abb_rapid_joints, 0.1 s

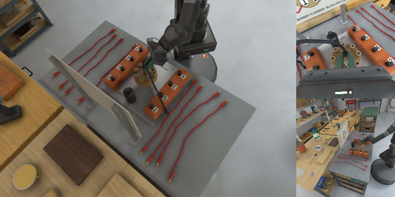R joints 30 18 111 -64 36 98, 398 -367 150, 14 -69 -71, -98 -20 0, 13. Torso joints 342. Base. Camera 970 -370 981, -43 -2 -90, 17 98 -10
MoveAbsJ [30.2,18.1,110.8,-64.2,36.0,97.5], vmax, fine, tool0;
g_MoveTo 12.8;
Set_torso [342.4];
Set_base [0.0,0.0,0.0];

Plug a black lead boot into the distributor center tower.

MoveAbsJ [30.5,18.6,111.5,-65.9,35.3,99.5], vmax, fine, tool0;
g_MoveTo 0.1;
